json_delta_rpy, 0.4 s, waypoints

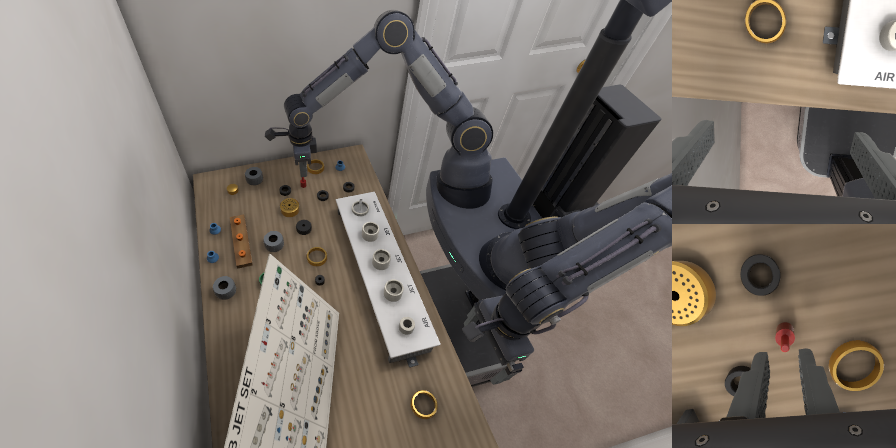R 513 -342 897, 0 0 -100, -12 -99 0, 23. L 282 357 1007, 9 0 -100, 0 -100 0, 110. Base. Camera 648 570 1812, -16 -59 -79, -97 25 0

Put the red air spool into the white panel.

{"right": {"position": {"x": 2.2, "y": -1.9, "z": -27.3}, "rotation": {"roll": -0.1, "pitch": -0.1, "yaw": -0.1}}, "left": {"position": {"x": -0.1, "y": 0.2, "z": 0.0}, "rotation": {"roll": 0.1, "pitch": 0.0, "yaw": 0.1}}, "base": {"forward": -0.2, "left": 0.0, "turn_left": 0.0}}
